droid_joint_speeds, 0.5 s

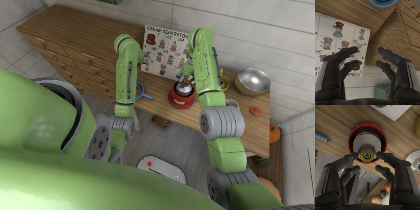R joints -28 24 68 16 128 137 -145, 558 53 179, 0 0 -100, 51 -86 0, 39, tips 18 -28 147, 18 27 146, -18 27 147, -18 -27 146. L joints 15 -12 58 88 34 -116 -46, 575 355 223, 59 25 -77, -39 92 0, 43, tips 18 29 146, 18 -29 146, -18 -29 147, -18 29 146. Torso joints 660. Base. Camera 94 27 729, 44 19 -88, 40 -92 0

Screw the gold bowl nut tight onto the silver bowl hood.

[0.00, 0.00, 0.00, 0.00, -0.01, 0.01, -0.04, 0.79, 0.000, 0.011, 0.000, 0.000, -0.018, 0.000, 0.000, -0.009, 0.001, 0.000, 0.010, 0.000, 0.00, 0.00, 0.00, 0.00, 0.00, 0.00, 0.00, 0.66, 0.000, 0.000, 0.000, 0.000, 0.000, 0.000, 0.000, 0.000, 0.000, 0.000, 0.000, 0.000, -0.001, 0.000, 0.000, 0.000]
